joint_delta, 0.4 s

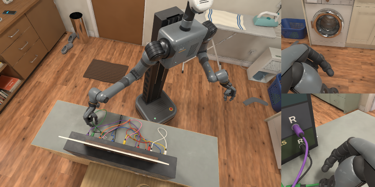R joints -20 8 70 104 32 -65 42, 132 -725 57, 57 6 -82, -14 -98 -17, 4, tips 17 32 123, 25 61 125, 6 44 75, -13 41 67. L joints -13 25 -26 126 -19 -80 115, 482 239 87, 48 -30 -83, -35 -93 14, 12, tips 17 -27 123, 25 -66 125, 6 -44 75, -13 -40 67. Torso joints 717. Base. Camera 594 -684 1076, -43 31 -85, 52 85 5

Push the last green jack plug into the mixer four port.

R529478473472456546504501t501499500i500500501m500500500r500500500 Lt500501500i500500500m500500499r500500500 B500500500
